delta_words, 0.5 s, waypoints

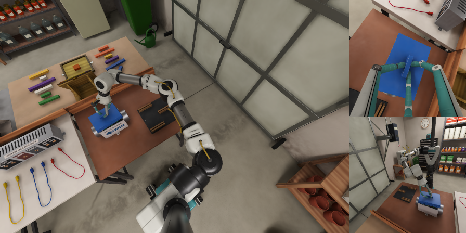R -483 891 452, -35 91 -22, -53 0 85, 19, tips 0 -14 200, 14 7 201, -14 11 201. Camera 1894, 0 90 44, 100 0 0

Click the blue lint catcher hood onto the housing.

R right 1 down 13 near 1 tipaway 1 cw 5 tipright 1 close 15t500510497i492489496m501496499
